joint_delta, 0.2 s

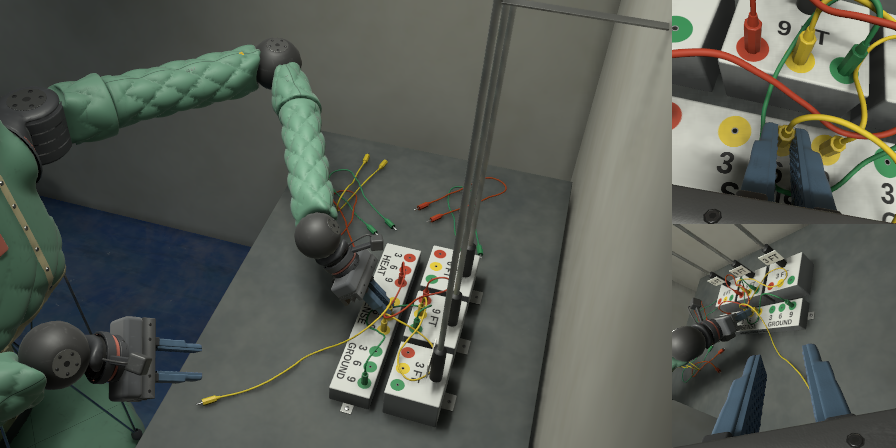R joints 135 71 -122 137 -98 35 67, 629 -206 307, 60 58 -55, 32 -81 -50, 30. L joints 89 51 -99 115 -137 66 77, 831 201 59, 69 -1 -73, -1 -100 0, 12. Torso joints 506. Base. Camera 1031 -835 1249, -21 71 -68, 95 30 1

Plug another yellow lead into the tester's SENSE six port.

R503500502499507503497500 L511498488499508498501488 T496 B500500500
